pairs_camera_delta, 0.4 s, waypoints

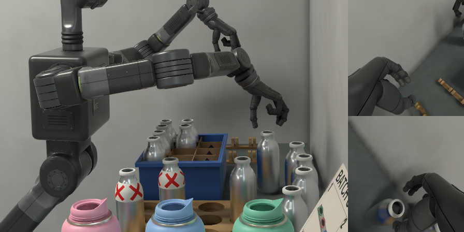R 286 20 1757, 6 98 21, 96 -11 24, 63, tips 15 7 124, 23 86 125, 6 86 125, -10 40 66, -21 40 59. L 189 -224 2109, 6 98 21, -92 -3 39, 26, tips 15 -27 124, 21 -68 126, 4 -67 125, -9 -33 67, -20 -33 62. Base. Camera 1384, -5 -98 -21

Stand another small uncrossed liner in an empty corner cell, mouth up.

R: position x=+3 y=+39 z=+8 rotation rx=+0.0 ry=+0.0 rz=+0.1 grip=-15 thumb thumb_x=+0 thumb_y=+7 thumb_z=+0 index index_x=+0 index_y=-9 index_z=+0 middle middle_x=+0 middle_y=-9 middle_z=+0 ring ring_x=+0 ring_y=+0 ring_z=+0 little little_x=+0 little_y=+0 little_z=-1 | L: position x=+1 y=+0 z=+0 rotation rx=+0.0 ry=+0.0 rz=+0.1 grip=-1 thumb thumb_x=+1 thumb_y=-1 thumb_z=-1 index index_x=+0 index_y=+0 index_z=+0 middle middle_x=+0 middle_y=+1 middle_z=-1 ring ring_x=-1 ring_y=+0 ring_z=+1 little little_x=+0 little_y=+0 little_z=+0 | base forward=+0 left=+0 turn_left=+0.0
